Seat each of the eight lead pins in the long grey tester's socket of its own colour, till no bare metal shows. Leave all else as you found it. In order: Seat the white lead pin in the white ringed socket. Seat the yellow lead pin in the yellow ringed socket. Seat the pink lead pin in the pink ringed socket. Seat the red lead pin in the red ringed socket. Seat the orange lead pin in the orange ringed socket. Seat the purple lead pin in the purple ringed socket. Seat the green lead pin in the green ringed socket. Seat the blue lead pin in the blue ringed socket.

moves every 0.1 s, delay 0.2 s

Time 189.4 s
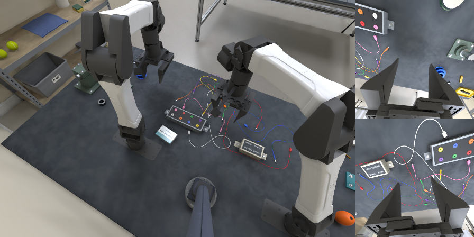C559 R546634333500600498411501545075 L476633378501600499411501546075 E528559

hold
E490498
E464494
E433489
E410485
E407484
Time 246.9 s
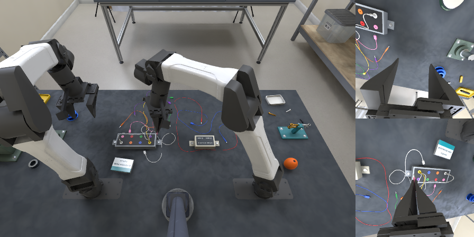C554 R476635332471594483419466452003 L409634347501600500400501500075 E500554

R455498506534476522500
R454497506535477523500
R453497506535479523500
R453497504535481523500
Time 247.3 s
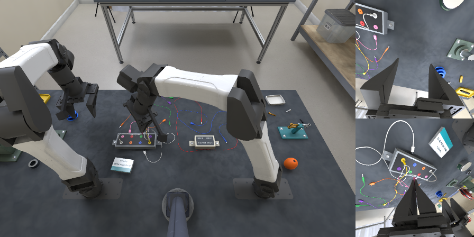C554 R460637334450586507445475420003 L409634347501600500400501500075 E500554

R458499502532484521500
R466501500528488518500
R477506499521491514500
R487511498515494510500
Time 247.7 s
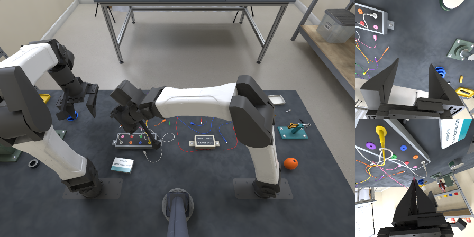C554 R446639336428566524466497406003 L409634347501600500400501500075 E500554

R494512497509496506500
R497512497506497503500
R498509497
hold
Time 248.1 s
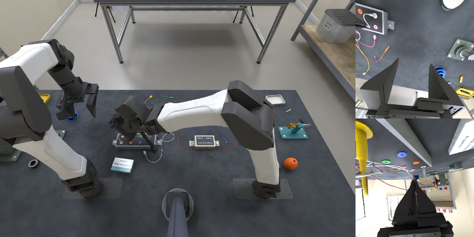C554 R442643336422556528471506405003 L409634347501600500400501500075 E500554

R501507498
hold
R502508498
R501512499501499498500
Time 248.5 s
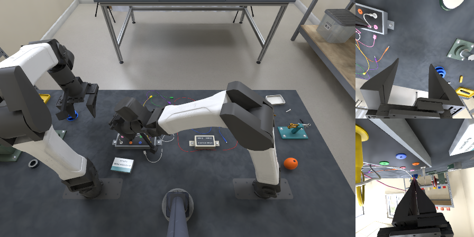C554 R442643335421555528471507404003 L409634347501600500400501500075 E500554

R501516499501498497500
R502519499501498495500
R504522498500498494500
R506524497499499494500
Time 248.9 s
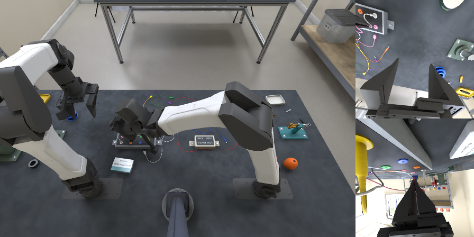C554 R442646335422556527472508404003 L409634347501600500400501500075 E500554

R507528496499499493500
R509528496
R508528497499499494500
hold
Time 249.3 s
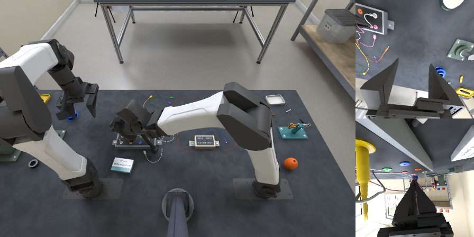C554 R442646336422555528473509404003 L409634347501600500400501500075 E500554

R507528496499499495500
R507527496
R507527497
hold
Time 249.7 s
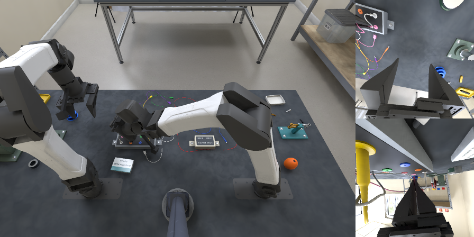C554 R442646336421555528473509404003 L409634347501600500400501500075 E500554

hold
R513536495495500491500
R519545494493501489500
R526557489491501485500
R533568486490500481500
R540579483489500477500
R547587480488500474500
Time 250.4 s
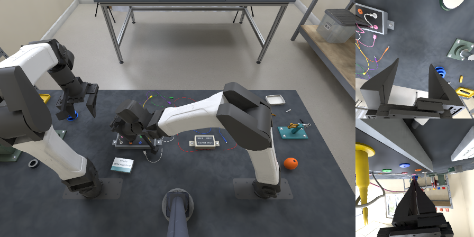C554 R442647336421555528472508404003 L409634347501600500400501500075 E500554

R548589481488500473500
hold
R548588480
hold
